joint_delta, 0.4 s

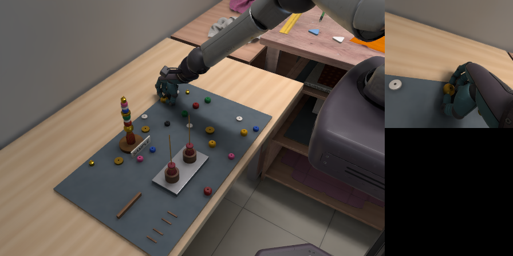R joints 35 101 40 53 68 -8 -102, 711 -112 765, 7 25 -97, 96 -28 0, 13, tips 17 26 106, 18 65 107, 6 43 73, -10 40 65, -21 39 59. Torso joints 860. Base. Camera 60 566 1512, 45 -58 -68, -79 -61 -1

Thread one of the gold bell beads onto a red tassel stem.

R500500499500501500499487t500506498i501492498m500500496r500500496l501501495 B500500500
